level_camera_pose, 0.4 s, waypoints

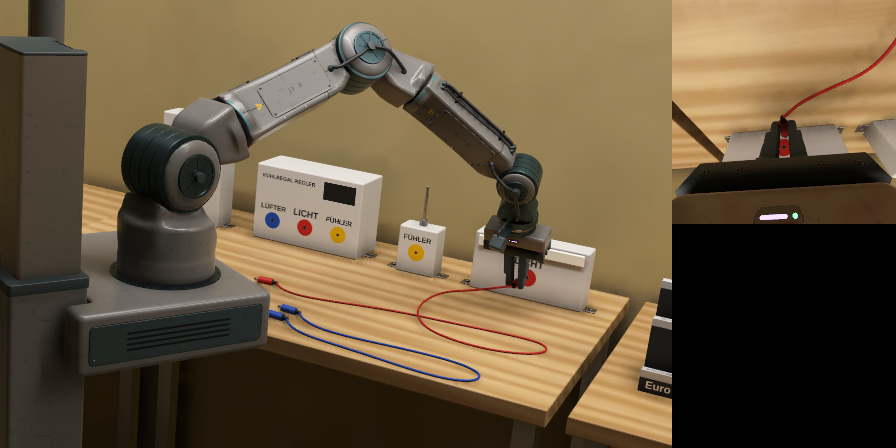R 388 626 1939, 15 92 36, -90 -1 43, 11. Base. Camera 684, 3 27 96, 100 -9 0
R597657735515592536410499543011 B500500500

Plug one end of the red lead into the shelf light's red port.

R598657736515592536409499542000
